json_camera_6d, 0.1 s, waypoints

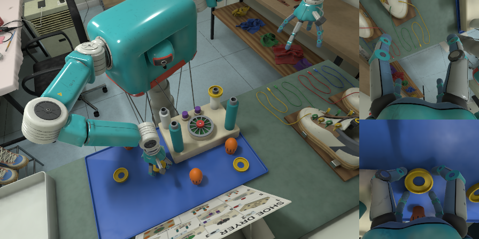R -87 180 890, 9 60 80, -94 -21 26, 67, tips 0 -40 123, 41 0 123, 0 40 123, -40 0 123. L 425 -295 784, 9 60 80, -71 60 -37, 126, tips 0 73 123, 73 0 123, 0 -73 123, -73 0 123. Base. Camera 1631, -9 -60 -80
{"right": {"position": [-0.087, 0.180, 0.890], "rotation": [-0.328, 0.774, -0.541, -0.941, -0.214, 0.264], "gripper": 0.067, "thumb": [0.000, -0.040, 0.123], "index": [0.041, 0.000, 0.123], "middle": [0.000, 0.040, 0.123], "ring": [-0.040, 0.000, 0.123]}, "left": {"position": [0.425, -0.295, 0.784], "rotation": [0.696, 0.535, -0.478, -0.712, 0.597, -0.370], "gripper": 0.126, "thumb": [0.000, 0.073, 0.123], "index": [0.073, 0.000, 0.123], "middle": [0.000, -0.073, 0.123], "ring": [-0.073, 0.000, 0.123]}, "base": [0.000, 0.000, 0.000]}

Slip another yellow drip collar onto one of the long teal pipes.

{"right": {"position": [-0.086, 0.183, 0.895], "rotation": [-0.322, 0.773, -0.546, -0.942, -0.203, 0.268], "gripper": 0.058, "thumb": [0.000, -0.036, 0.123], "index": [0.036, 0.000, 0.123], "middle": [0.000, 0.035, 0.123], "ring": [-0.035, 0.000, 0.123]}, "left": {"position": [0.424, -0.296, 0.784], "rotation": [0.696, 0.533, -0.481, -0.712, 0.599, -0.368], "gripper": 0.126, "thumb": [0.000, 0.073, 0.123], "index": [0.073, 0.000, 0.123], "middle": [0.000, -0.073, 0.123], "ring": [-0.073, 0.000, 0.123]}, "base": [0.000, 0.000, 0.001]}
